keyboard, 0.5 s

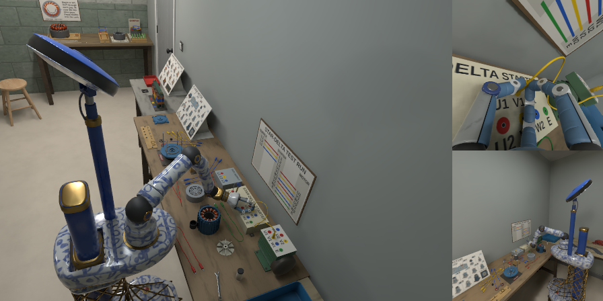R 289 1212 1142, 96 20 -19, -15 -22 -96, 3, tips 0 -12 145, 6 7 143, -4 7 143. Base. Camera 1302, 7 59 80, 99 -11 0

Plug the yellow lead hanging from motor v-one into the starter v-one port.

> d2 r7 s2 i2 j14 z2 thumb 0 -26 16 index 26 18 23 middle -24 19 23
